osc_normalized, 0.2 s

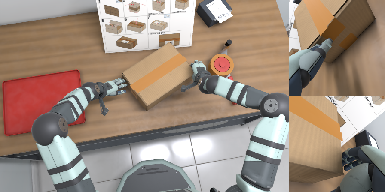R 583 -203 87, 1 0 -100, 100 -8 1, 70, tips 12 -2 104, 18 81 105, 3 80 105, -10 81 102. L 530 169 79, -11 15 -98, -59 78 19, 24, tips 46 -87 63, 22 -120 81, 3 -127 85, -14 -121 84. Base. Camera 213 64 1222, 25 -3 -97, -11 -99 1

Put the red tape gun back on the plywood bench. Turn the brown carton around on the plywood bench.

[-0.154, 0.011, -0.002, 0.002, -0.004, -0.159, -0.72, 0.000, 0.000, 0.000, 0.000, 0.000, 0.000, 0.000, 0.000, 0.000, 0.000, 0.000, 0.000, 0.219, 0.016, 0.000, 0.002, 0.002, -0.179, 0.32, 0.000, 0.000, 0.000, 0.000, 0.000, 0.000, 0.001, -0.008, -0.015, 0.000, 0.000, 0.000, 0.000, 0.000, 0.000]
